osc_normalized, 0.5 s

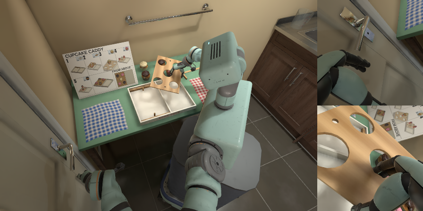R 342 -383 925, -3 1 -100, 98 21 -2, 46, tips 12 8 105, 18 69 105, 3 65 105. L 390 403 1015, 0 0 -100, -100 0 0, 81, tips 13 10 103, 18 -89 104, 3 -90 105. Base. Camera 106 474 1717, 24 -57 -78, -91 -41 2

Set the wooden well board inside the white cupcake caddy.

[0.267, 0.564, 0.002, 0.014, 0.006, 0.536, 0.22, 0.009, -0.001, 0.001, 0.000, 0.000, 0.000, 0.000, 0.000, 0.000, 0.000, 0.000, 0.000, 0.000, 0.000, 0.000, -1.00, 0.000, 0.000, 0.000, 0.000, 0.000, 0.000, 0.000, 0.000, 0.000, 0.000, 0.000, 0.000]
